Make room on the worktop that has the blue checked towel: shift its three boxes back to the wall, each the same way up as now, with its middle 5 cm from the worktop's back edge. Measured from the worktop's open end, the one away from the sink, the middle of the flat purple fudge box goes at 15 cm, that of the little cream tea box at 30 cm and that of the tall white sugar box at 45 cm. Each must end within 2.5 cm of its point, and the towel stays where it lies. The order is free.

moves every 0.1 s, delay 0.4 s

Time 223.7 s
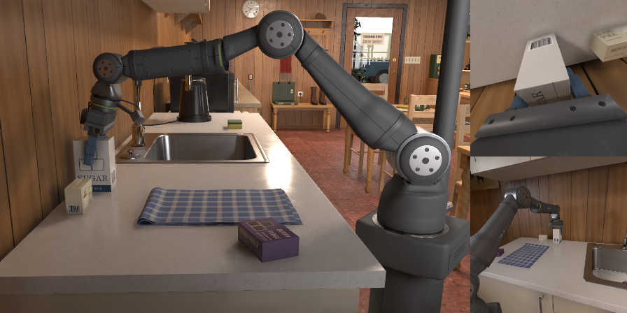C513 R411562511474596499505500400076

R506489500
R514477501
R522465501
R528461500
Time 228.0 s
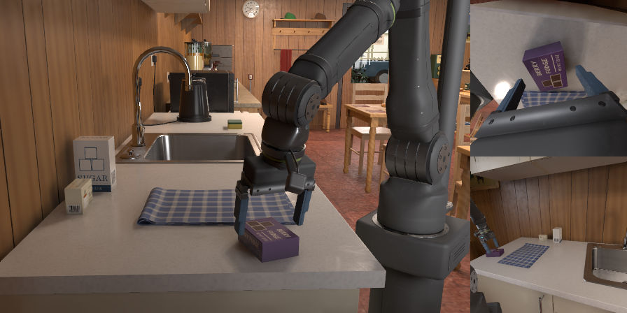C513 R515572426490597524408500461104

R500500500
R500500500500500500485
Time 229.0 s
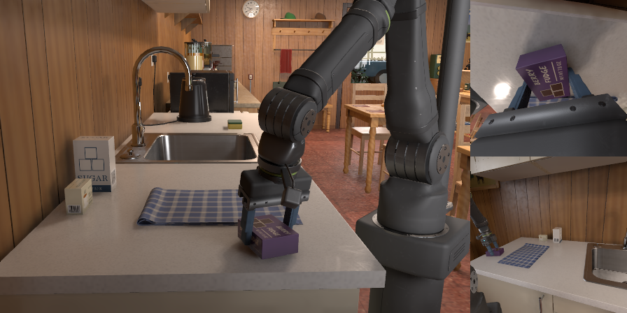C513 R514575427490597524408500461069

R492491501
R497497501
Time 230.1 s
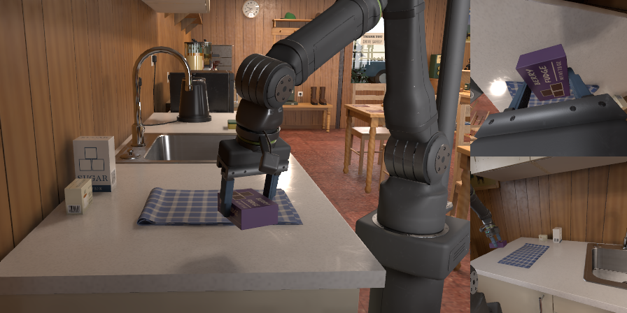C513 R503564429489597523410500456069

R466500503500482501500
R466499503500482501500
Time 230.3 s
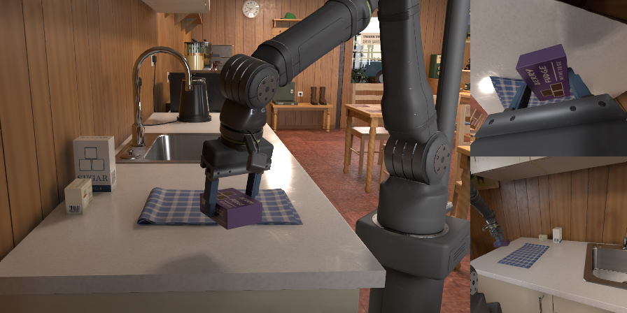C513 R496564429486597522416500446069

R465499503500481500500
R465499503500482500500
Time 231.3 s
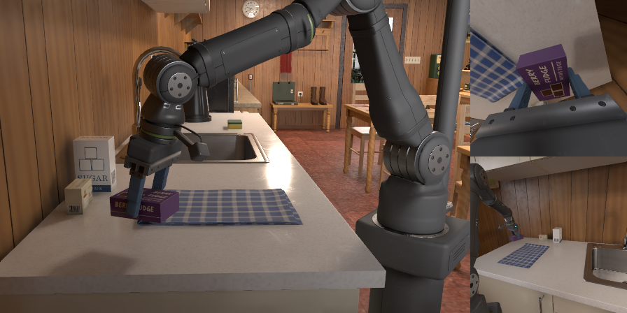C513 R458564432476597508470500405069

R454507505500490500500
R454512505
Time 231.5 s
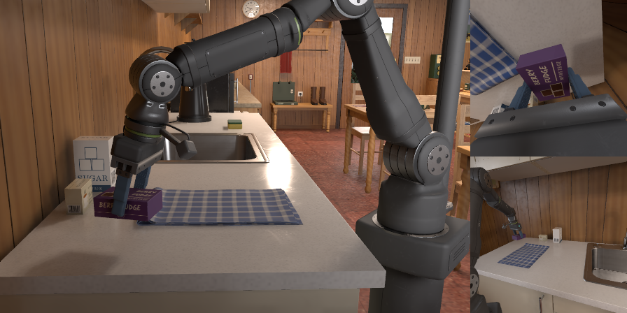C513 R450564433475597505483500401069

R458516504
R467520504
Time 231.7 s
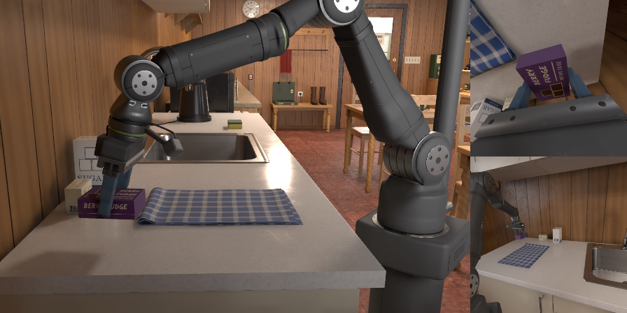C513 R443565434474597501496500400069

R479520503
R488517501
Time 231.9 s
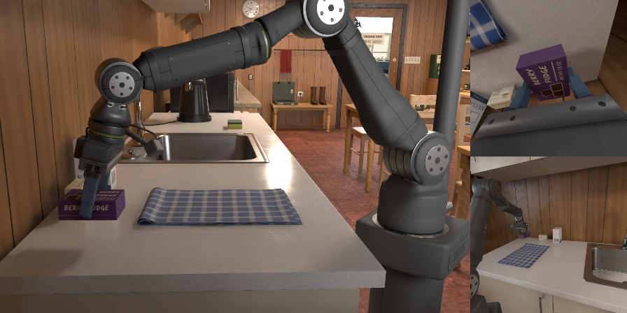C513 R433566435475597499504500400069

R494514500500500501525
hold
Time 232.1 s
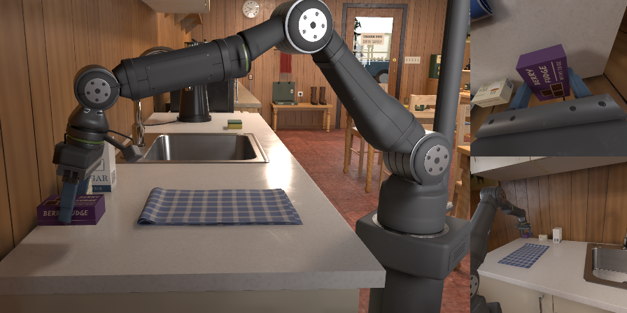C513 R423570435475597499505500400069

R500502500
hold
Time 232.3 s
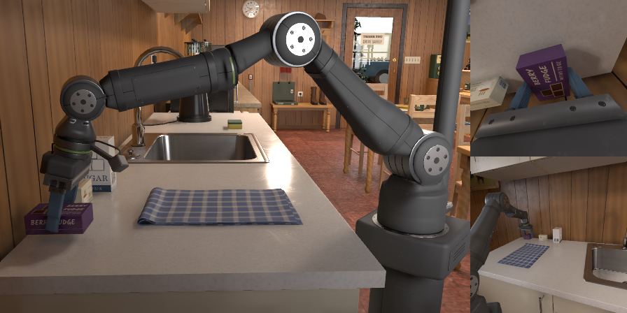C513 R419574436475597499505500400069

hold
hold
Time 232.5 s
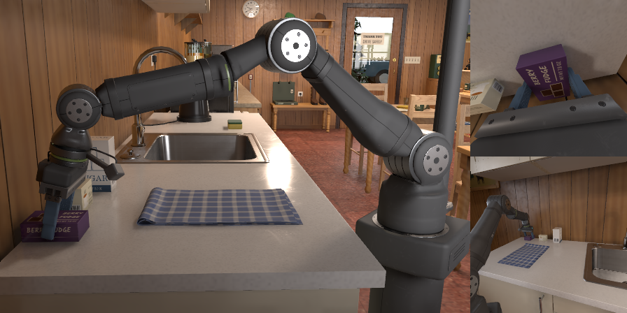C513 R417577436474597499505500400069

hold
hold
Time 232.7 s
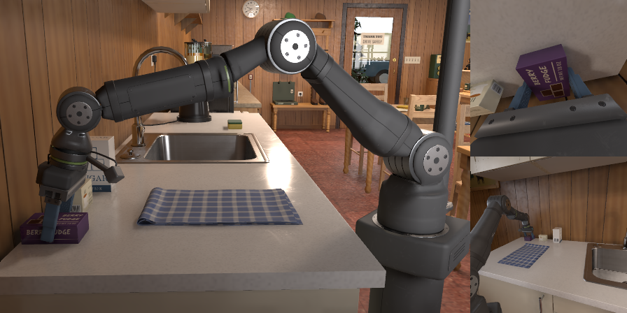C513 R417578436474597499505500400072

R507489500
R514479501
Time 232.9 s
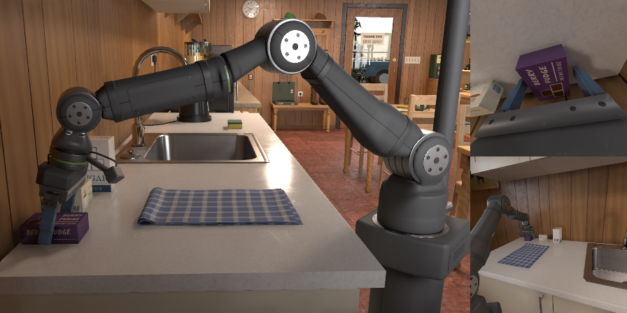C513 R417578436474597499505500400094

R519472501
R522475501500500499516
R525475501
R527478501
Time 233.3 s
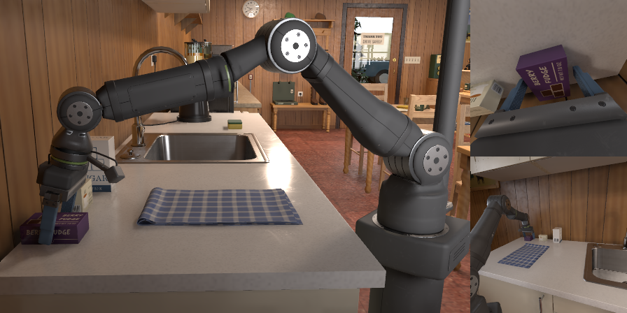C513 R418577436474597499505500400094

R529479501
R529481502
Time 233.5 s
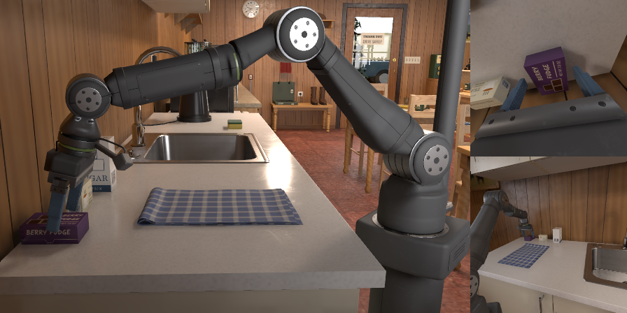C513 R422571437474596499505500400094

R524487502
R519491501
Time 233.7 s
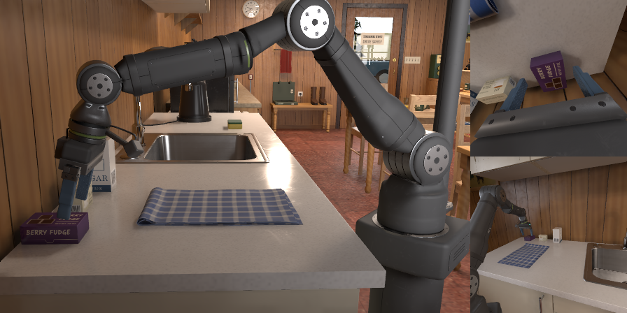C513 R427565437474597499505500400094

R512495500
hold
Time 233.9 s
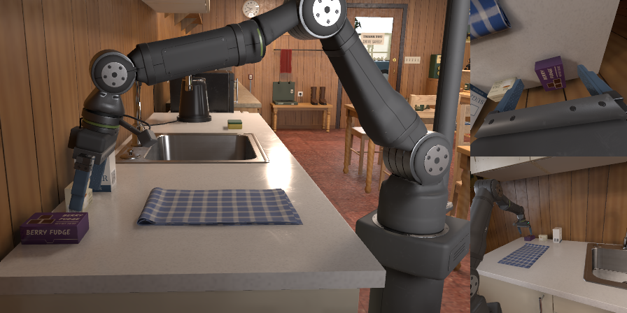C513 R434561437474597499505500400110

hold
hold
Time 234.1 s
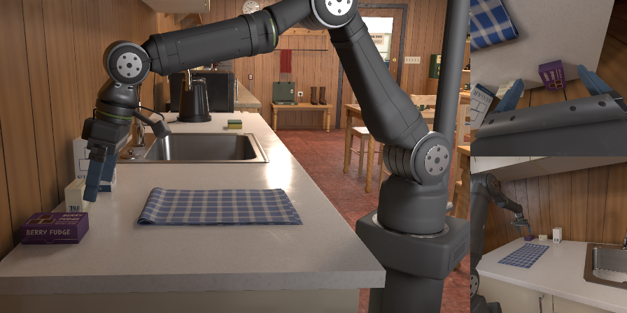C513 R439557438474597499505500400110

hold
hold
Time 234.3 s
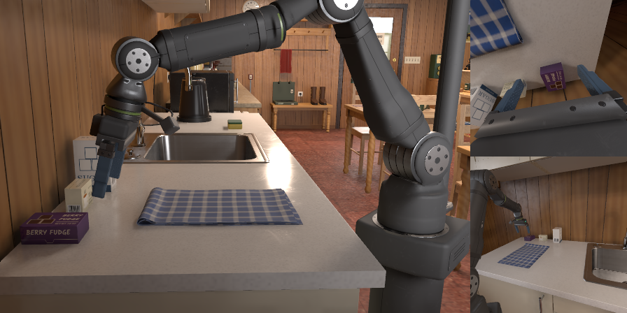C513 R442556438474597499505500400110

hold
hold
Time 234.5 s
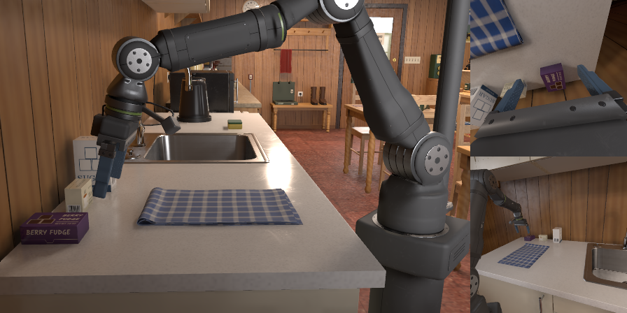C513 R442556438474597499505500400110

hold
hold
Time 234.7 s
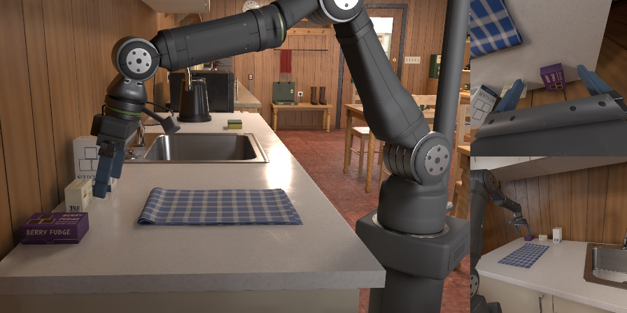C513 R442556438474597499505500400110

hold
hold
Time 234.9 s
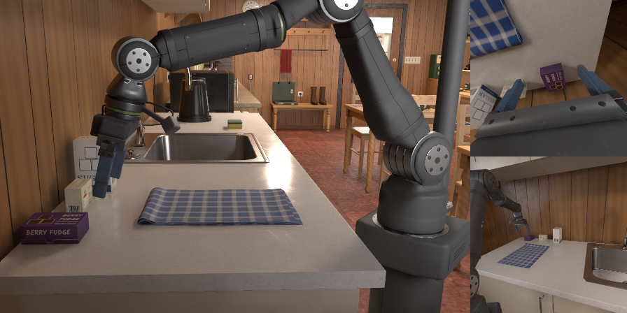C513 R442556438474597499505500400110

hold
hold
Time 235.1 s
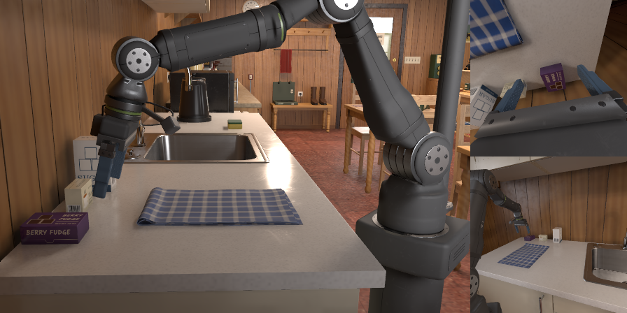C513 R442556438474597499505500400110

done
